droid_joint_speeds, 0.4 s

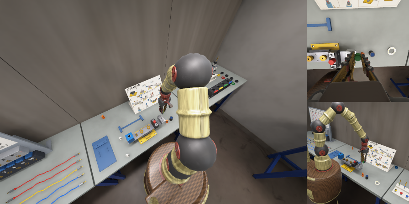R joints 29 1 37 107 0 33 -29, 425 -215 1043, 1 -1 -100, 1 -100 1, 22. Torso joints 337. Base. Camera 39 147 1823, 52 -34 -78, -55 -84 0

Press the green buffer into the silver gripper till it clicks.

[-0.09, -0.11, 0.09, 0.19, 0.00, -0.17, 0.09, 0.93, 0.000, 0.000, 0.000, 0.000]
